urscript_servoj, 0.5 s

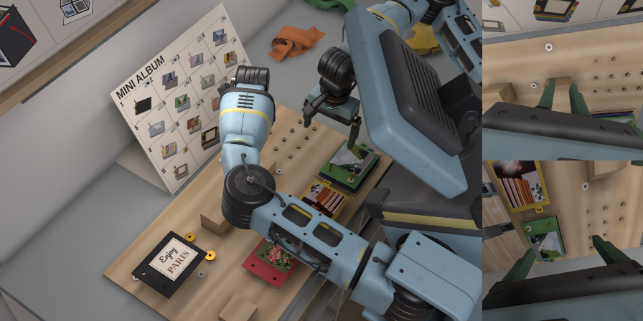R joints 147 32 -104 117 -72 81 -11, 431 -114 123, 0 -1 -100, 100 1 0, 110. L joints 128 7 -92 70 95 -92 42, 579 8 89, 1 2 -100, -34 -94 -2, 27. Torso joints 325. Base. Camera 15 845 1224, 37 -53 -76, -82 -58 0
servoj([2.5627, 0.5660, -1.8197, 2.0354, -1.2563, 1.4192, -0.1861]) # right
rq_move(0) # right
servoj([2.2387, 0.1241, -1.6039, 1.2160, 1.6585, -1.5979, 0.7389]) # left
rq_move(191) # left
set_torso([0.325])
set_base([0.000, 0.000, 0.0000])

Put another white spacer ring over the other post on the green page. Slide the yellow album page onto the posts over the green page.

servoj([2.5261, 0.1475, -1.7802, 1.9309, -1.2600, 1.3152, 0.1175]) # right
servoj([2.1888, 0.0196, -1.6369, 0.8269, 1.6295, -1.5685, 0.7993]) # left
set_torso([0.324])
set_base([0.000, 0.000, -0.0001])
